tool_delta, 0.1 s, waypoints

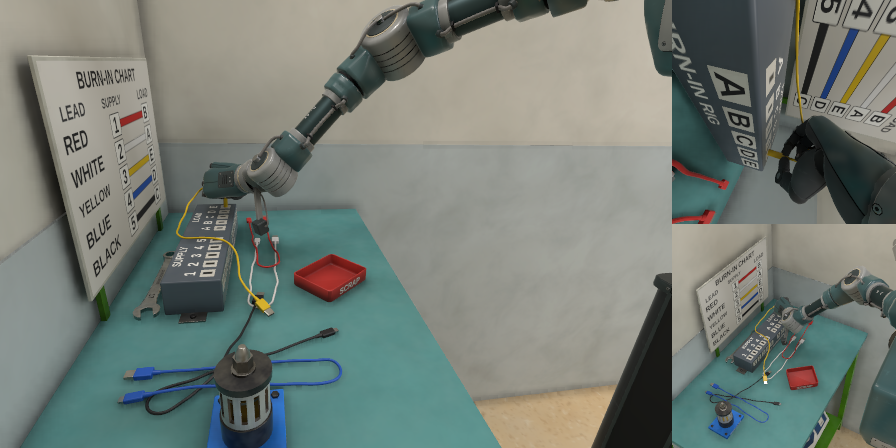R -245 291 840, -16 47 86, -99 -6 -15, 0, tips 17 39 106, 19 52 107, 7 45 63, -10 42 56, -22 42 51. Base. Camera 1194, 2 39 92, 100 -4 0

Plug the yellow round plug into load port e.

R501498498500500500500t502510493i503489493m500500499r500501499l501499501 B500500500
